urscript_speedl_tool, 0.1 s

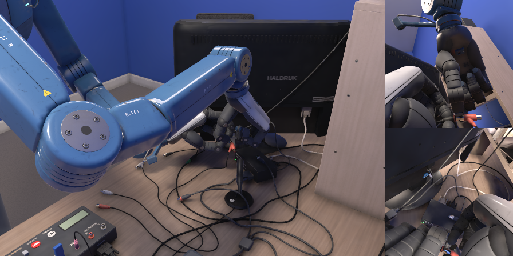R 112 533 872, -35 94 5, 90 32 29, 8, tips 24 46 155, 25 88 157, 9 61 105, -14 57 94, -30 56 84. L 116 533 902, 90 44 1, -43 88 -20, 0, tips 24 -55 153, 26 -78 156, 10 -63 90, -14 -60 80, -31 -59 72. Camera 659, 0 48 88, 100 0 0

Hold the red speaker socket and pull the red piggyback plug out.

speedl(in_tool([-0.004, -0.002, 0.004, 0.00, 0.00, 0.00]), a=5) # right
rq_move(240) # right
set_thumb([0.000, 0.000, 0.000]) # right
set_index([0.000, 0.000, 0.000]) # right
set_middle([0.000, 0.000, 0.000]) # right
set_ring([0.000, 0.000, 0.000]) # right
set_little([0.000, 0.000, 0.000]) # right
speedl(in_tool([0.000, 0.000, 0.000, 0.00, 0.00, 0.00]), a=5) # left
rq_move(255) # left
set_thumb([0.000, 0.000, 0.000]) # left
set_index([0.000, 0.000, 0.000]) # left
set_middle([0.000, 0.000, 0.000]) # left
set_ring([0.000, 0.000, 0.000]) # left
set_little([0.000, 0.000, 0.000]) # left
